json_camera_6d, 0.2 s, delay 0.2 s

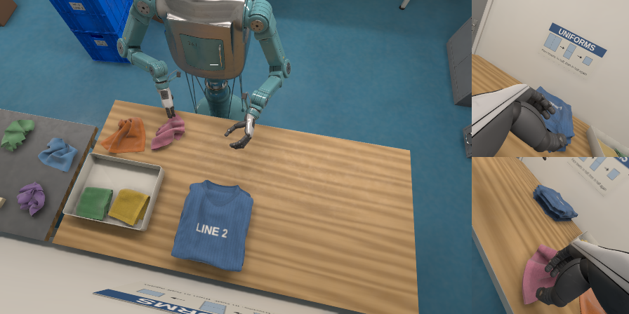R -327 -239 1314, 1 38 92, 14 92 -38, 33, tips 15 23 124, 21 70 125, 4 71 126. L -24 -75 1089, -86 50 14, -42 -83 38, 40, tips 15 -18 125, 21 -73 125, 4 -73 125. Base. Camera 1982, -1 -37 -93
{"right": {"position": [-0.327, -0.239, 1.314], "rotation": [0.990, -0.134, 0.042, 0.140, 0.915, -0.378], "gripper": 0.033, "thumb": [0.015, 0.023, 0.124], "index": [0.021, 0.070, 0.125], "middle": [0.004, 0.071, 0.126]}, "left": {"position": [-0.024, -0.075, 1.089], "rotation": [-0.299, -0.266, -0.916, -0.418, -0.827, 0.377], "gripper": 0.040, "thumb": [0.015, -0.018, 0.125], "index": [0.021, -0.073, 0.125], "middle": [0.004, -0.073, 0.125]}, "base": [0.000, 0.000, 0.000]}

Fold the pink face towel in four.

{"right": {"position": [-0.326, -0.239, 1.322], "rotation": [0.988, -0.146, 0.045, 0.152, 0.918, -0.366], "gripper": 0.033, "thumb": [0.015, 0.023, 0.124], "index": [0.021, 0.070, 0.125], "middle": [0.004, 0.071, 0.126]}, "left": {"position": [-0.022, -0.077, 1.091], "rotation": [-0.229, -0.253, -0.940, -0.451, -0.828, 0.333], "gripper": 0.033, "thumb": [0.015, -0.025, 0.123], "index": [0.021, -0.070, 0.125], "middle": [0.004, -0.071, 0.125]}, "base": [0.000, 0.000, 0.000]}
